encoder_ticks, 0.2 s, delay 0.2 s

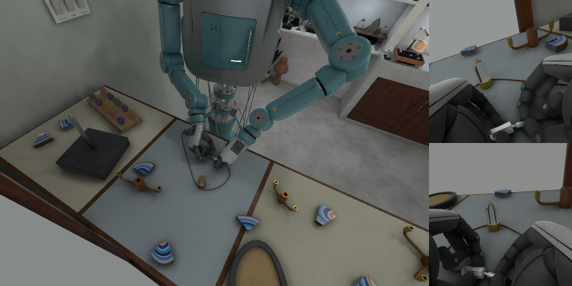R joints 14 4 -41 88 -18 -41 93, 488 37 818, 29 67 -68, 92 -40 -1, 0, tips 18 37 106, 19 53 108, 6 45 63. L joints 81 29 -124 89 7 -21 124, 495 64 816, -8 -43 -90, -98 21 -1, 0, tips 18 -35 105, 19 -56 107, 7 -45 63. Torso joints 354. Base. Camera 895 113 1415, -63 -10 -77, -23 97 6
2203,2089,1580,3054,1842,1586,3109,0,18,37,106,19,53,108,6,45,63,2965,2383,638,3066,2131,1807,3461,0,18,-35,105,19,-56,107,7,-45,63,354,0,0,2048

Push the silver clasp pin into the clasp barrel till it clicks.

2203,2088,1581,3050,1841,1588,3110,0,21,52,98,23,36,96,6,45,64,2967,2363,640,3121,2154,1634,3466,0,20,-51,96,22,-41,97,7,-45,63,354,0,0,2048
